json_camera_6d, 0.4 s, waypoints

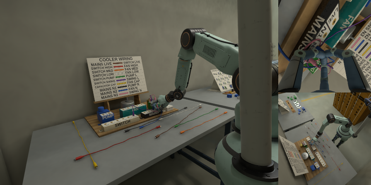R 110 107 1093, -62 41 67, -41 -90 17, 0, tips 0 -7 131, 7 3 136, -8 3 136. Base. Camera 1227, -6 -97 -22
{"arm": {"position": [0.110, 0.107, 1.093], "rotation": [-0.668, 0.166, -0.726, -0.409, -0.896, 0.172], "gripper": 0.000, "thumb": [0.000, -0.007, 0.131], "index": [0.007, 0.003, 0.136], "middle": [-0.008, 0.003, 0.136]}, "base": [0.000, 0.000, 0.000]}

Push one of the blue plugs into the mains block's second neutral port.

{"arm": {"position": [0.110, 0.106, 1.093], "rotation": [-0.668, 0.163, -0.726, -0.409, -0.896, 0.175], "gripper": 0.003, "thumb": [0.000, -0.016, 0.131], "index": [0.012, 0.006, 0.131], "middle": [-0.012, 0.007, 0.131]}, "base": [0.000, 0.000, 0.000]}
